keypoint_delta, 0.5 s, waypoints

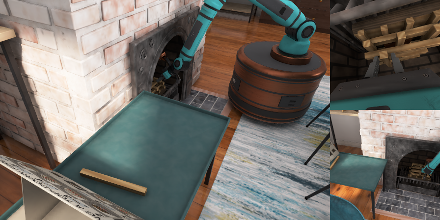R -11 817 1439, -63 71 33, -46 0 -89, 34. Base. Camera 1100, 2 60 80, 100 -3 0

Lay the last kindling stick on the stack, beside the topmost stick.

R565427430497496503499499502 B500500500
